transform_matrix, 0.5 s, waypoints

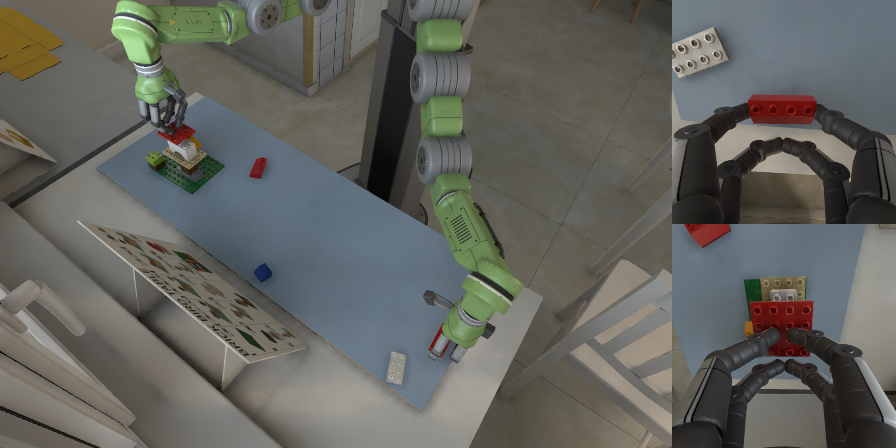R 626 -72 184, 0 0 -100, 92 38 0, 7, tips 18 -11 147, 18 11 146, -18 7 144, -18 -7 144. L 347 699 55, 0 0 -100, -92 -39 0, 56, tips 19 34 146, 18 -38 146, -18 -6 140, -18 4 139. Base. Camera 768 812 919, -36 -46 -81, -83 55 6
right matrix: -0.382 0.924 0.001 0.626 0.924 0.382 0.000 -0.072 -0.001 0.001 -1.000 0.184; gripper: 0.007; thumb: 0.018 -0.011 0.147; index: 0.018 0.011 0.146; middle: -0.018 0.007 0.144; ring: -0.018 -0.007 0.144
left matrix: 0.394 -0.919 -0.002 0.347 -0.919 -0.394 0.004 0.699 -0.004 0.000 -1.000 0.055; gripper: 0.056; thumb: 0.019 0.034 0.146; index: 0.018 -0.038 0.146; middle: -0.018 -0.006 0.140; ring: -0.018 0.004 0.139
base: 0.000 0.000 0.000

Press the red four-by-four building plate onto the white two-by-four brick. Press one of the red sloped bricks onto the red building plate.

right matrix: -0.390 0.920 -0.036 0.626 0.921 0.390 0.004 -0.064 0.017 -0.031 -0.999 0.166; gripper: 0.000; thumb: 0.018 -0.006 0.144; index: 0.018 0.001 0.142; middle: -0.018 0.003 0.143; ring: -0.018 -0.002 0.143
left matrix: 0.394 -0.919 -0.001 0.347 -0.919 -0.394 0.004 0.699 -0.004 0.000 -1.000 0.056; gripper: 0.042; thumb: 0.019 -0.003 0.132; index: 0.018 0.014 0.124; middle: -0.018 0.013 0.129; ring: -0.018 -0.013 0.128
